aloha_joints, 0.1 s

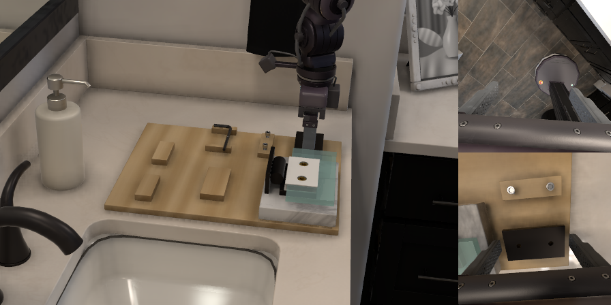R joints 27 127 -90 119 -26 7 125, 123 -547 36, 0 1 -100, -63 -78 -1, 104. L joints 7 138 18 128 -71 50 142, 343 296 351, 0 0 -100, 0 -100 0, 110. Torso joints 836. Base. Camera 897 430 697, -46 -74 -49, -86 51 3
[0.114, 2.408, 0.307, 2.235, -1.233, 0.881, 2.483, 1.00, 0.464, 2.210, -1.578, 2.069, -0.458, 0.129, 2.182, 0.95, 0.836, 0.000, 0.000, 0.000]

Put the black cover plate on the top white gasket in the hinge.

[0.114, 2.408, 0.307, 2.235, -1.232, 0.881, 2.483, 1.00, 0.465, 2.212, -1.579, 2.074, -0.455, 0.118, 2.183, 0.58, 0.836, 0.000, 0.000, 0.000]
